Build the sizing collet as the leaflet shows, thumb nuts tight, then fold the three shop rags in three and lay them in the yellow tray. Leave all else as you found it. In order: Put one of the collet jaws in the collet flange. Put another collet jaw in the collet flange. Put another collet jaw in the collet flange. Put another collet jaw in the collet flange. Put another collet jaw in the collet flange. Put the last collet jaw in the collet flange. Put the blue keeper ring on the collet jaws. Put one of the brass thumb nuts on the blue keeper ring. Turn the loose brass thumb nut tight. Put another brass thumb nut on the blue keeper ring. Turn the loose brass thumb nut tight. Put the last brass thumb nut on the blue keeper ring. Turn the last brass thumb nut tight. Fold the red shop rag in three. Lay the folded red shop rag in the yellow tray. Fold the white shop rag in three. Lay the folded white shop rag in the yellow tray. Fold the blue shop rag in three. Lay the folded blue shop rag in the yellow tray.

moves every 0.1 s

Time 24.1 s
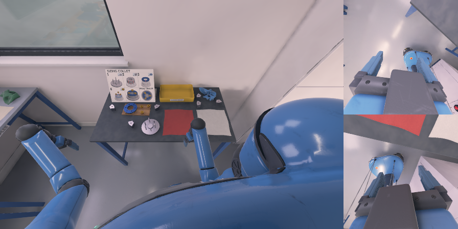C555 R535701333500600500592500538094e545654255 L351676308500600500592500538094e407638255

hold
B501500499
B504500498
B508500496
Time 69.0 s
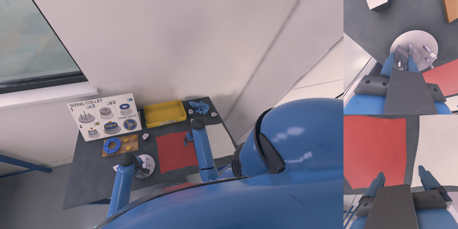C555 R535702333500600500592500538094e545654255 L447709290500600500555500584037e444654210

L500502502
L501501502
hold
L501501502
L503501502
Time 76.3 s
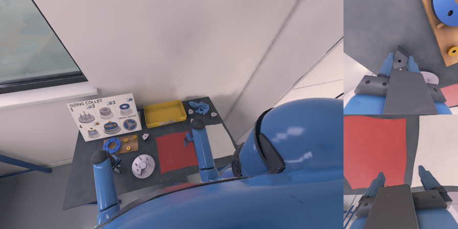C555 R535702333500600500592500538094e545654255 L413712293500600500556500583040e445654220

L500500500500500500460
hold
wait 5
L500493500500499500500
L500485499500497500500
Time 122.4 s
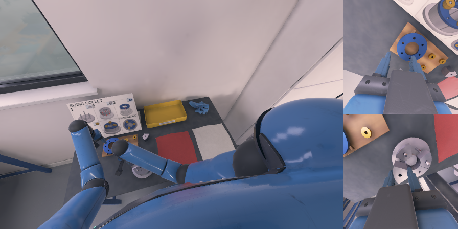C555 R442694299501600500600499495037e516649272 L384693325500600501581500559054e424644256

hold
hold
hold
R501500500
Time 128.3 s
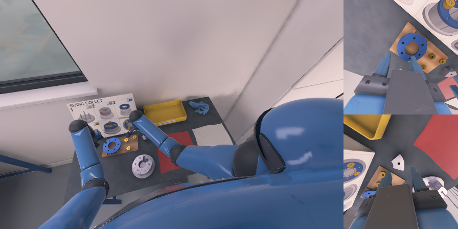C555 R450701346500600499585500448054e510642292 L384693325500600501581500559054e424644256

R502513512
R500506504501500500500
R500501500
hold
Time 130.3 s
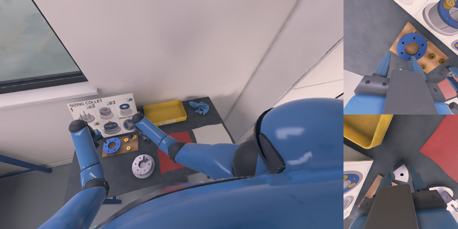C555 R450712349500600500585500448054e508640295 L384693325500600501581500559054e424644257

hold
R500500499
hold
R501500500500499500460
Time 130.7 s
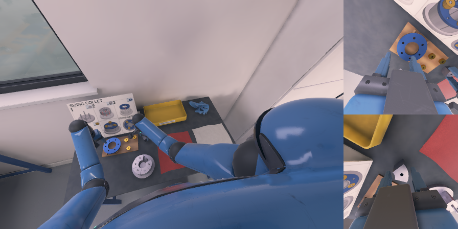C555 R450712349500600500585500448054e509640295 L384693325500600501581500559054e424644257

R501500500500499500460
R500500500500500500460
hold
R500499500500500500460
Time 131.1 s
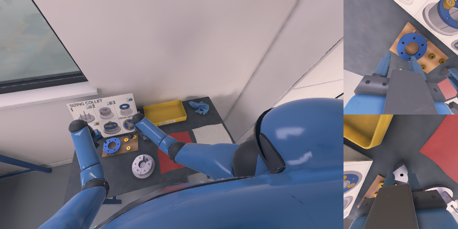C555 R450712349500600500586500448037e508640295 L384693325500600501581500559054e424644257

R500499500500500500490
R500499500500500500490
R500499500500500500490
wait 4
R500493500
R500484500
R500469499
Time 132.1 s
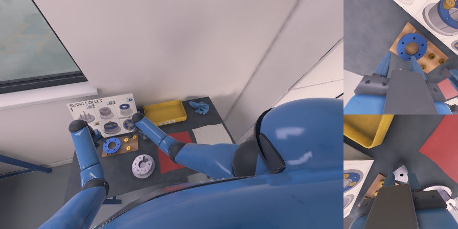C555 R451709349500600500586500448037e509640294 L384693325500600500581500559054e424644256

R500457498
R501459495500497500500
R502468491500494500500
R502480489500490500500
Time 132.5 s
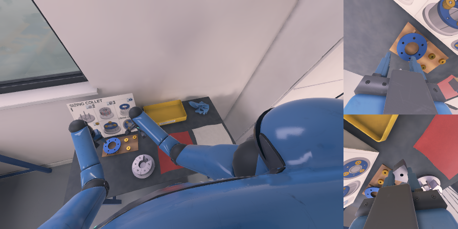C555 R451694347500600500587500451037e510642293 L384693325500600500581500559054e424644256

R502490489500485500500
R502495489500483500500
R502496488500484499500
R502497487500484500500
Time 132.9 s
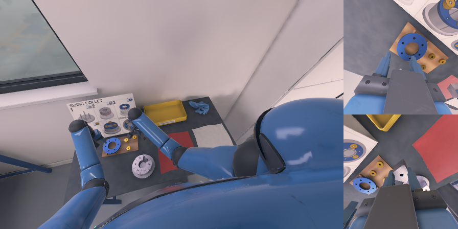C555 R452691342500600500596500472037e512643290 L384693325500600500581500559054e424644256

R502498486500484500500
R503498486500484500500
R503497486500484500500
R503498486500483500500
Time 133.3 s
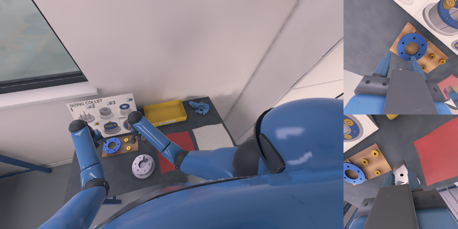C555 R453690336500600500600500500037e514646286 L384693325500600501581500559054e424644257

R503498486500483500500
R503497487500484500500
R503498486500484499500
R502498486500484500500
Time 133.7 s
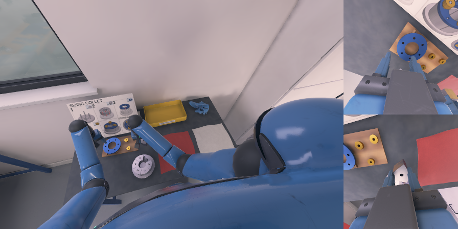C555 R454690329500600500597500525037e517647282 L384693325500600500581500559054e424644256

R502498486500484500500
R503498486499484500500
R503498486500484500500
R503498486500484500500
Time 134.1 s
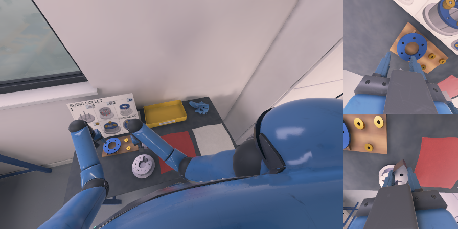C555 R455690323500600500587500549037e519649279 L384693325500600500581500559054e424644256

R503498486500484500500
R503498486500483500500
R503498486500483500500
R503498486500484500500
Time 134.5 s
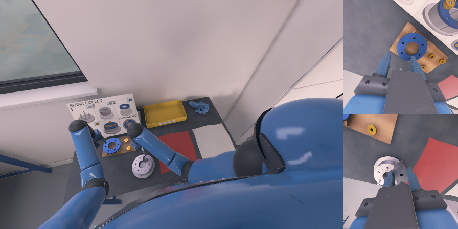C555 R456689317500600500572500570037e522650276 L384693325500600501581500559054e424644256

R503499486500485499500
R503502483500486499500
R504505480500489500500
R504508482500494500500
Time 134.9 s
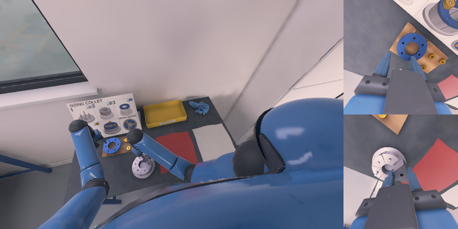C555 R457690311500600500557500582037e526652272 L384693325500600500581500559054e424644256

R503508487
R501504493
hold
hold
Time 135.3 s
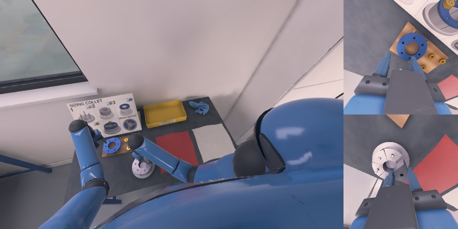C555 R458694306501600500554500584037e527652271 L384693325500600501581500559054e424644257

hold
hold
R501499500500500501500
R501501500
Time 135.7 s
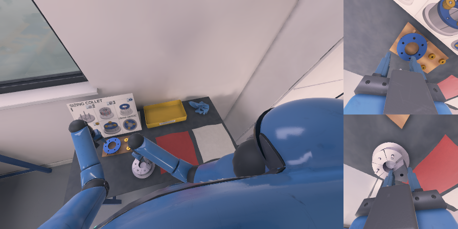C555 R458694306500600500554500584037e528652270 L384693325500600501581500559054e424644256

R501503500
R500503500499500500500
R500503500
R500503500
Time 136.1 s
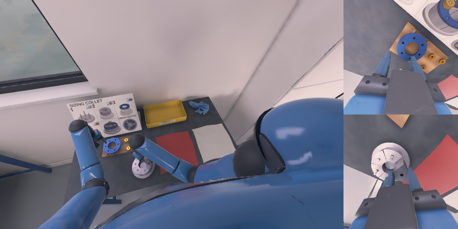C555 R458696307500600499554501584037e528652270 L384693325500600501581500559054e424644256

R501504500
R501504500
R500503499
R500503499
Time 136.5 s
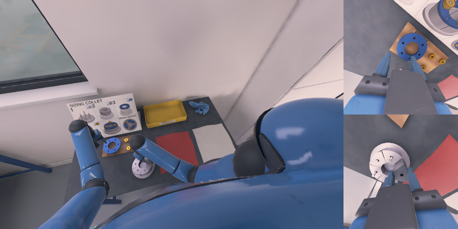C555 R459698307500600499554501584037e528652270 L384693325500600501581500559054e424644257

R500504500
R500504500
R500503499
R500503499
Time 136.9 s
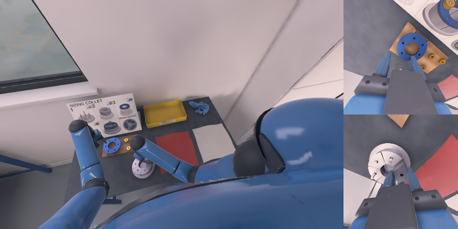C555 R459701306500600499554501584037e529653270 L384693325500600501581500559054e424644256

R500503500
R501503500
R501503500
R500504499
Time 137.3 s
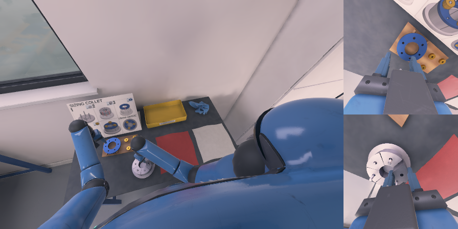C555 R459702307500600499554501584037e529653270 L384693325500600501581500559054e424644257

R500503499
R500503500
R500502500
hold
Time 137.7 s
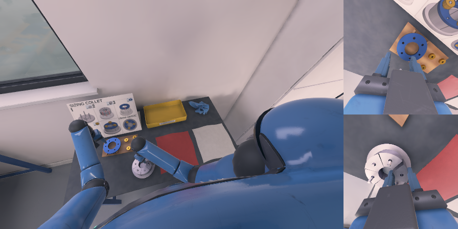C555 R459705307500600499554501584037e529653270 L384693325500600501581500559054e424644257

hold
R500500499500500500517 L500500500500500500494
L500502500
L500504500
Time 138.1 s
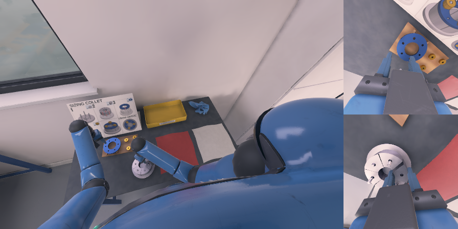C555 R458705306500600499554501584037e529653270 L384694325500600500581500559048e424644257

L501505500
L501505500
R501499500 L500505500
R501494500 L500506500
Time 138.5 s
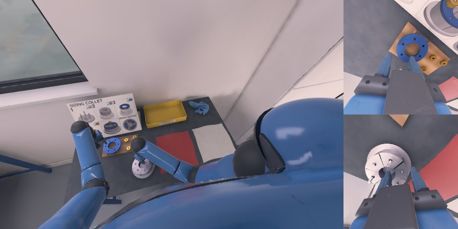C555 R459704307500600499554501584054e529653270 L384696326500600500581500559048e424644257

R501486501 L500506500
R504475503500501500500 L500505500
R510468506500503500500 L500505500
R522477513500507500500 L501506500
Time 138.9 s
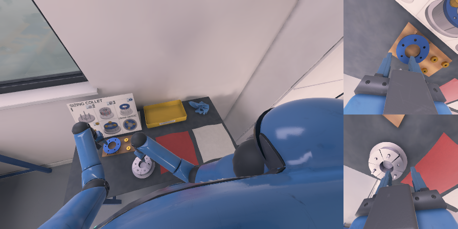C555 R462693309499600499557501582054e529653270 L384699326500600500580500559048e424644256

R532492520500511500500 L501505500
R536499523500513500500 L501505500
R537500524501513499500 L500505500
R537500524501513499500 L500506500
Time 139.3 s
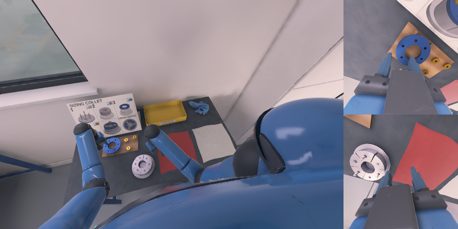C555 R476693318499600500570501571054e536654269 L384701326500600500581500559048e424644256

R537500523500513499500 L500506501
R537500523500513500500 L500505500
R537501524501513500500 L500505500
R537500524501513499500 L500506500499500500500
